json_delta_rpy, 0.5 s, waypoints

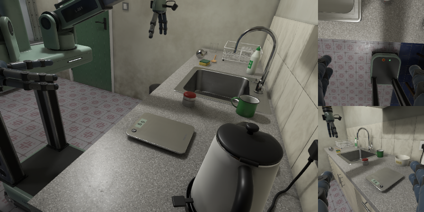R 498 -280 1156, 61 79 -7, 79 -61 -1, 126, tips 0 -75 146, 12 74 147, -12 74 147. L 572 263 1207, 0 0 -100, 0 -100 0, 126, tips 0 75 145, 12 -74 147, -12 -74 147. Camera 928 -605 1342, -29 82 -49, 92 38 9

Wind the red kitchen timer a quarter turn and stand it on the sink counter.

{"right": {"position": {"x": 29.2, "y": 33.8, "z": -10.0}, "grip": 0.83, "thumb": {"thumb_x": 0.0, "thumb_y": 13.5, "thumb_z": -0.5}, "index": {"index_x": 0.0, "index_y": -13.7, "index_z": -0.5}, "middle": {"middle_x": 0.0, "middle_y": -13.7, "middle_z": -0.5}}, "left": {"position": {"x": 26.2, "y": -10.8, "z": -20.0}, "rotation": {"roll": 0.1, "pitch": -4.5, "yaw": 1.0}, "grip": 0.83, "thumb": {"thumb_x": 0.0, "thumb_y": -14.6, "thumb_z": 0.5}, "index": {"index_x": 0.0, "index_y": 14.8, "index_z": 0.5}, "middle": {"middle_x": 0.0, "middle_y": 14.8, "middle_z": 0.5}}}
